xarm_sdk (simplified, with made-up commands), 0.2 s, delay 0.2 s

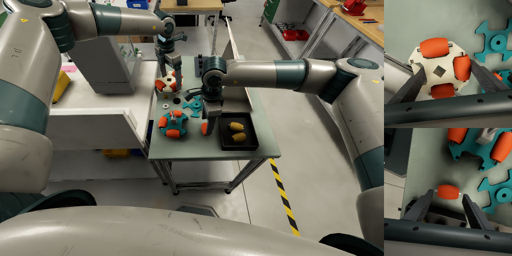R 505 3 60, 0 0 -100, 95 31 0, 72. L 720 204 88, 0 0 -100, -63 -77 0, 106. Base. Head 8 56. Camera 128 12 590, 55 8 -83, 15 -99 0
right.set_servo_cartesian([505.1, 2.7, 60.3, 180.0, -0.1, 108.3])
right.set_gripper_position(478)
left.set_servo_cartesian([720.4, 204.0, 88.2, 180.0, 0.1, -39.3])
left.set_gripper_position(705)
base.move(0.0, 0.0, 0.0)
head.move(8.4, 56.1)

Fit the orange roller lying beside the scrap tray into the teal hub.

right.set_servo_cartesian([504.9, 3.4, 41.3, 179.9, -0.1, 108.2])
left.set_servo_cartesian([720.2, 203.7, 89.6, 180.1, 0.1, -39.3])
left.set_gripper_position(441)
base.move(0.0, 0.1, 0.0)
